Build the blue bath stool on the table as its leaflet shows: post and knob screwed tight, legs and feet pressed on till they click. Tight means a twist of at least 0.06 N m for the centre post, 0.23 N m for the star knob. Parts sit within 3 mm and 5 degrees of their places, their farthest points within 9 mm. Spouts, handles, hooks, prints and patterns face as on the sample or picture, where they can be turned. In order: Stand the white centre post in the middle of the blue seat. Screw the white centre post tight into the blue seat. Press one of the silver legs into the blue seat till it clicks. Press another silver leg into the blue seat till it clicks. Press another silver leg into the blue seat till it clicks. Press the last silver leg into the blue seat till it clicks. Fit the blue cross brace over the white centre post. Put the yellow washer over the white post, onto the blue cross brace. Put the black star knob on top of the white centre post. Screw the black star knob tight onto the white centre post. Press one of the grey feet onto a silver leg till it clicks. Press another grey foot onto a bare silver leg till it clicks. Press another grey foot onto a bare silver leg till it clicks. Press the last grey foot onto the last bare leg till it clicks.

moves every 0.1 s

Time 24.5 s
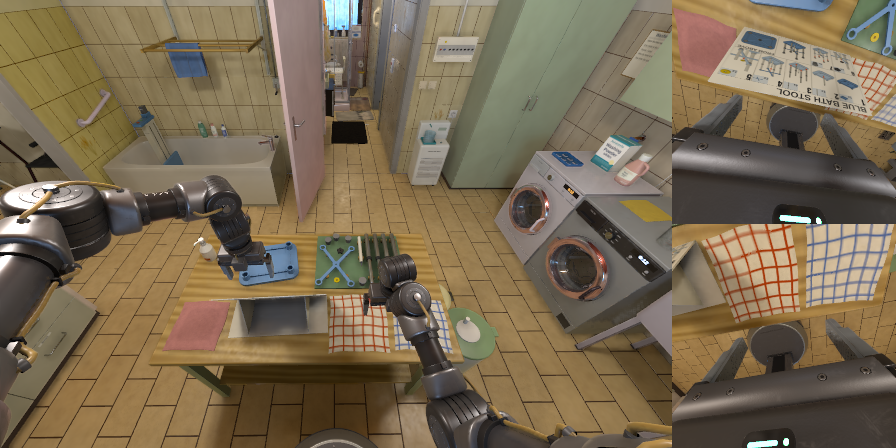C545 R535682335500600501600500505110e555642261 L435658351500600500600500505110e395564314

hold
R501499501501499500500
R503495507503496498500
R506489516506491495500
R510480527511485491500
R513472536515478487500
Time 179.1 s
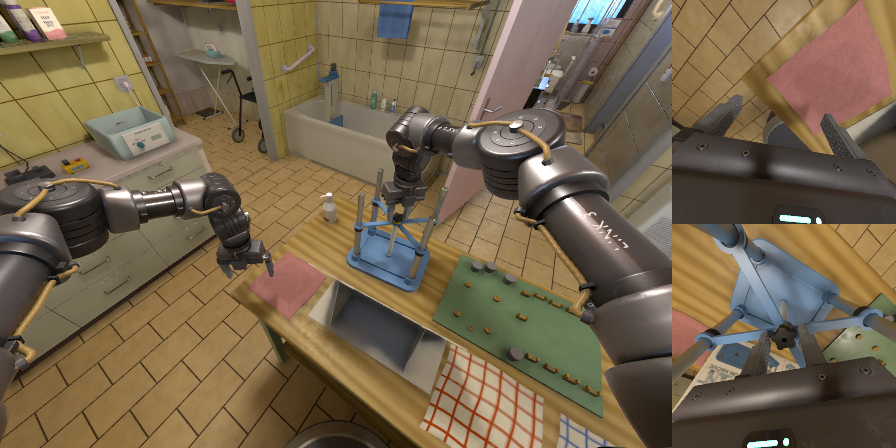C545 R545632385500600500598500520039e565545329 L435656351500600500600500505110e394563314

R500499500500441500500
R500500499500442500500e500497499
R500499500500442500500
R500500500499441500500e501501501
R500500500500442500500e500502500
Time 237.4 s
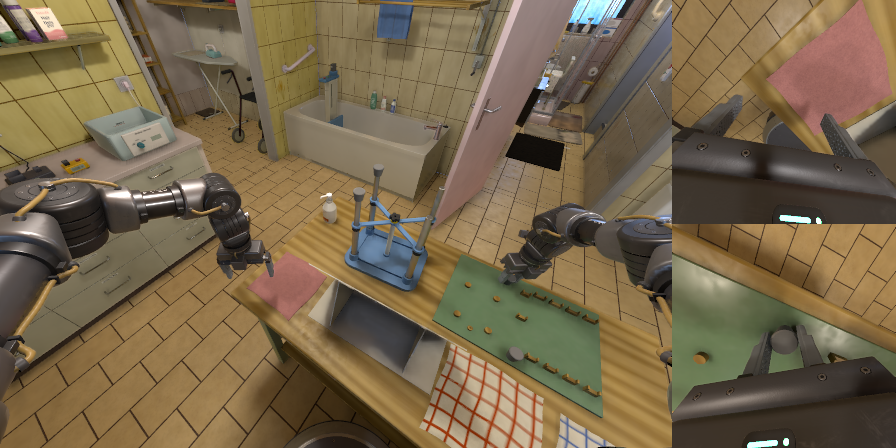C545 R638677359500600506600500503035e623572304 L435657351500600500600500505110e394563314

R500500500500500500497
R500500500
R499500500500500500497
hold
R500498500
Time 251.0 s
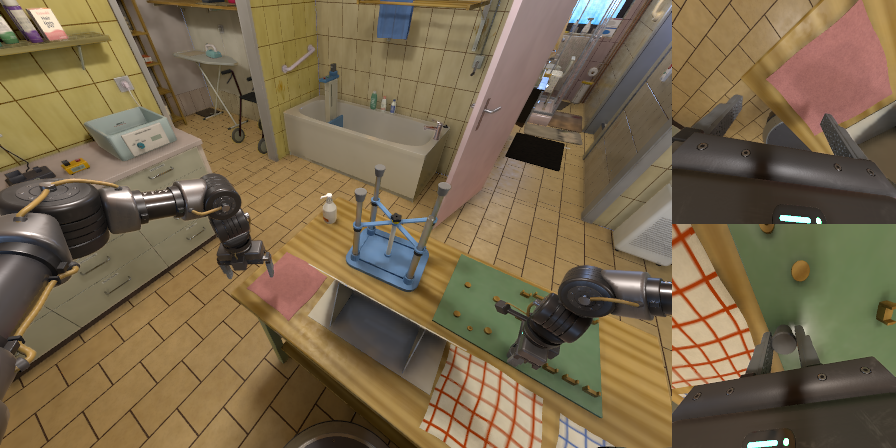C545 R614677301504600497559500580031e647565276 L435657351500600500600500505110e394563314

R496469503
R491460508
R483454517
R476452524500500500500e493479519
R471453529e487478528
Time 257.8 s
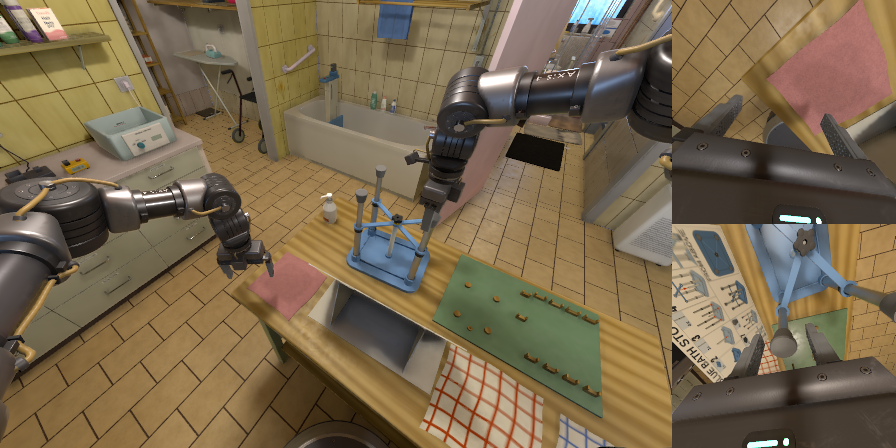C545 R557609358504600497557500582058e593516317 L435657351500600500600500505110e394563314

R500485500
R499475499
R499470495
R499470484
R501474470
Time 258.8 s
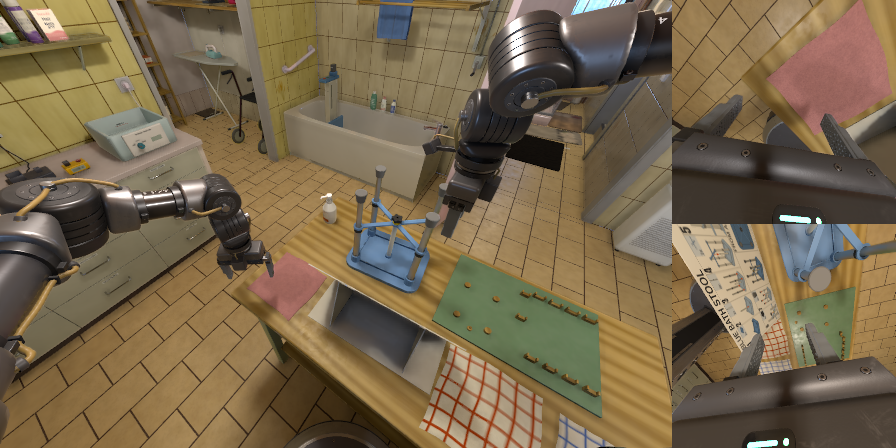C545 R557590337504600498557499582058e603501304 L435657351500600500600500505110e394563314

R500497489
hold
R500501500
hold
hold
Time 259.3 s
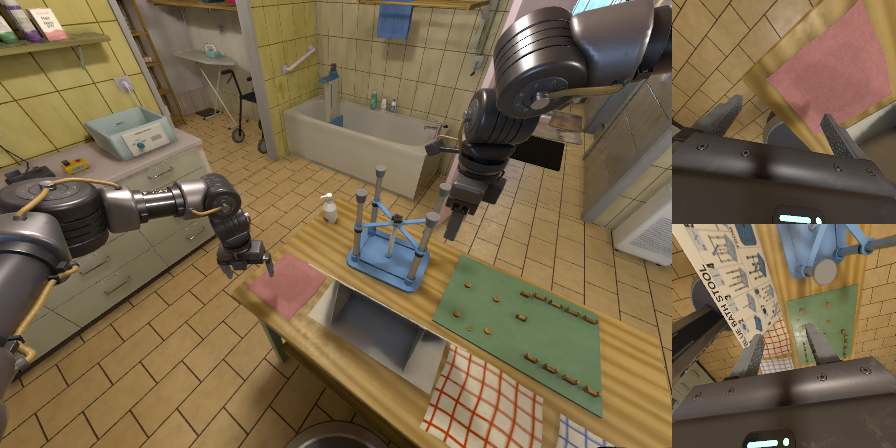C545 R558589334504600497557500582058e604500302 L435657351500600500600500505110e394563314

hold
hold
hold
hold
hold
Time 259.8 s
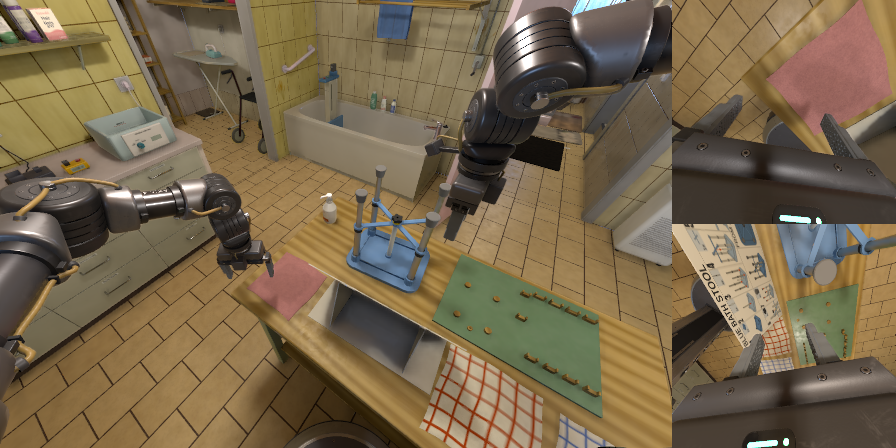C545 R558589334504600497557500582058e604500302 L435657351500600500600500505110e394563314

done
